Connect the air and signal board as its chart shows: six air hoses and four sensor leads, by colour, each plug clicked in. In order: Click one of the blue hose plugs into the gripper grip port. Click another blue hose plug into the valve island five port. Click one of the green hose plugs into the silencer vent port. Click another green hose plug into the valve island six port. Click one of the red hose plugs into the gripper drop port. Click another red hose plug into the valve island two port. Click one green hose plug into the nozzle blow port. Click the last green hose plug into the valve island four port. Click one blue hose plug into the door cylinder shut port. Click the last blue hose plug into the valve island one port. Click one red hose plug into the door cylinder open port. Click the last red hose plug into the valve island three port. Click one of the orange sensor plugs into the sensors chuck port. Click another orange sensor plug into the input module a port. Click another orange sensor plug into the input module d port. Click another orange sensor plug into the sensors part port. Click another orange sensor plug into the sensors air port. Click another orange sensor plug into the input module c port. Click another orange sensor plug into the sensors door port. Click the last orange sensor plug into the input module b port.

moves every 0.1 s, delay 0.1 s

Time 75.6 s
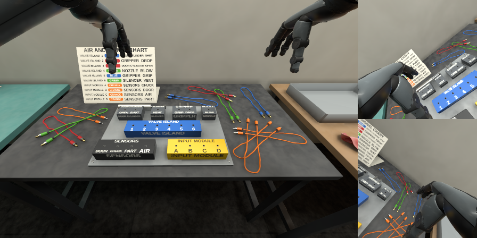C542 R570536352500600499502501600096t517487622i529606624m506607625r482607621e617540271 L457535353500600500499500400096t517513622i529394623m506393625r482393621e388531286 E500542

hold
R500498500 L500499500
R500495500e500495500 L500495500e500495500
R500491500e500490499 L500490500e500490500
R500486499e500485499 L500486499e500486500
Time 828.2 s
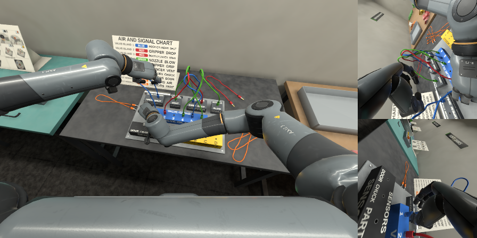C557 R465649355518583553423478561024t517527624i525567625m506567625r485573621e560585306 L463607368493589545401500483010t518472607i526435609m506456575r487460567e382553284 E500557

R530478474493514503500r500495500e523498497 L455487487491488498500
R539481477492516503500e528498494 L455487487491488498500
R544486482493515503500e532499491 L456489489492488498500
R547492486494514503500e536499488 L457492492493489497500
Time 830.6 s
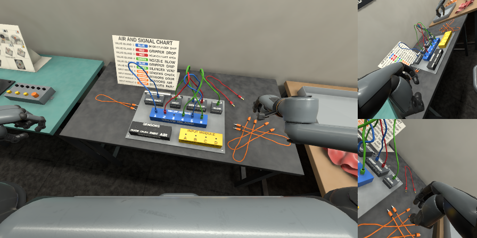C557 R588628341510599503506496600024t517527624i525567625m506567625r486567621e624535249 L380603306500600500435500424010t518472607i526435609m506456575r487460567e387511218 E500557

R541499534499511506500
R539500531499510505500
R529503523499509504500
R518507515500507503500
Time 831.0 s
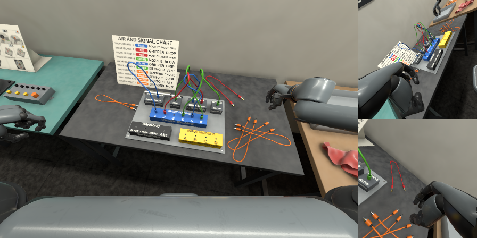C557 R605628354502600500522499598024t517527624i525567625m506567625r486567621e624537253 L380603306500600500435500424010t518472607i526435609m506456575r487460567e386511218 E500557

R508506507
R502502501
hold
hold
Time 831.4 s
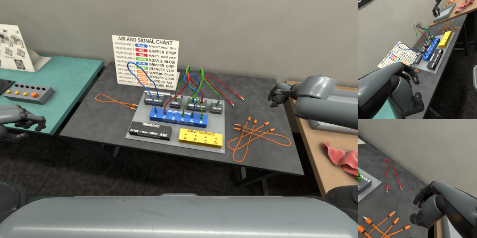C557 R609630357500600500526500597024t517527624i525567625m506567625r486567621e624540256 L380603306500600500435500424010t518472607i526435609m506456575r487460567e386511218 E500557

hold
Rt500495501i501506502m500497498r500499499
Rt500484502i502518503m500484486r501489493
Rt500471500i503530500m500479470r502477477
Rt500467497i503531497m500480460r501474458
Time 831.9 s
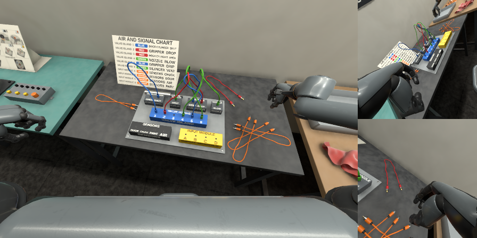C557 R609630357500600500526500597030t517522625i526574627m506562621r486564619e624540256 L380603306500600500435500424010t518472607i526435609m506456575r487460567e386511218 E500557

Rt500474496m500491468r500486458
Rm500499481r500497473
Rm500500491r500499489
Rm500500495r500499494
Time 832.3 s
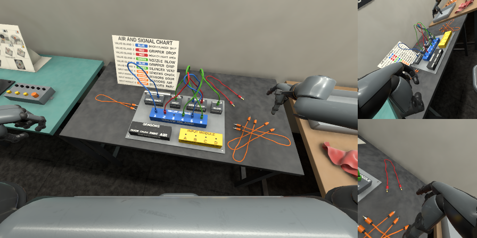C557 R609630357500600500526500597069t516488622i529604624m506543579r487541573e624540256 L380603306500600500435500424010t518472607i526435609m506456575r487460567e386511219 E500557

Rm500500498 B501500500
B508500502
B520500505
B534500508
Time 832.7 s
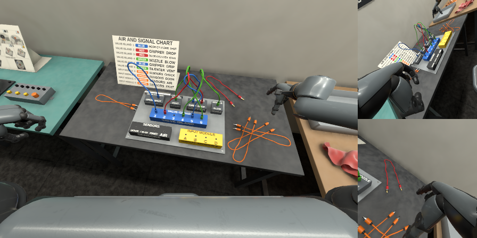C557 R609630357500600501526499597071t516487622i529605624m506544575r487540567e624540257 L380603307500600500435500424010t518472607i526435609m506456575r487460567e386511220 E500557

B546500509
B555500511
B558500513
B558500514
